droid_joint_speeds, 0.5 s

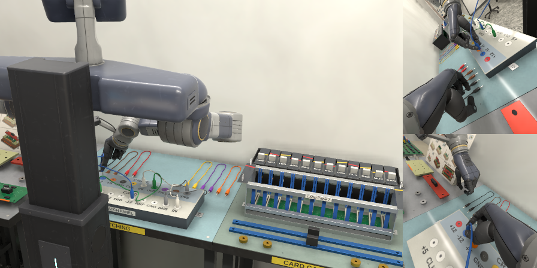R joints 4 68 -97 98 39 -55 86, 349 188 91, -25 34 -91, 87 49 -6, 0, tips 12 39 124, 16 58 125, 6 45 63, -10 43 56, -22 42 51. L joints 69 81 -103 74 123 -74 -94, 444 326 72, 0 0 -100, 1 100 0, 6, tips 17 -32 106, 18 -62 108, 6 -44 74, -10 -40 66, -22 -40 59. Torso joints 559. Base. Camera -829 -551 787, 88 28 -39, 31 -95 1

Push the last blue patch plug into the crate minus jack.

[0.00, -0.03, -0.02, -0.01, -0.03, 0.02, 0.00, 1.00, 0.000, 0.000, 0.000, 0.000, 0.000, 0.000, 0.000, 0.000, 0.000, 0.000, 0.000, 0.000, 0.000, 0.000, 0.000, 0.00, 0.00, 0.00, 0.00, 0.00, 0.00, 0.00, 0.94, 0.000, 0.000, 0.000, 0.000, 0.000, 0.000, 0.000, 0.000, 0.000, 0.000, 0.000, 0.000, 0.000, 0.000, 0.000, 0.000, 0.000, 0.000, 0.000]
